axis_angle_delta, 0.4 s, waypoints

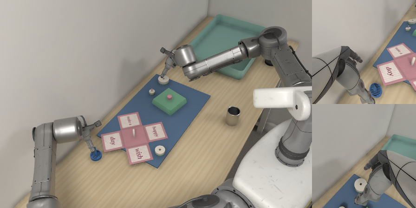R 774 -270 918, 41 25 -88, 52 -85 0, 55, tips 10 1 134, 16 98 138, 7 47 80, -11 44 72. L 674 223 909, -8 -24 -97, -95 31 0, 74, tips 9 10 133, 16 -112 134, 7 -47 80, -11 -44 71. Base. Camera -59 542 1850, 52 -47 -71, -68 -74 -1

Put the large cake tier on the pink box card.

right position: 1.1 -2.4 -4.0; rotation: -0.15 -0.57 0.81 0.4; gripper: 3.8; thumb: 0.1 2.1 -0.1; index: 0.0 -1.3 -0.1; middle: 0.0 0.0 -0.3; ring: 0.0 0.0 -0.3
left position: 0.1 0.0 -0.1; rotation: -0.82 -0.41 0.41 0.2; gripper: 7.4; thumb: 0.0 0.0 0.0; index: 0.1 0.0 0.1; middle: 0.0 0.0 0.1; ring: 0.0 0.1 0.0
base: 0.0 0.0 0.0
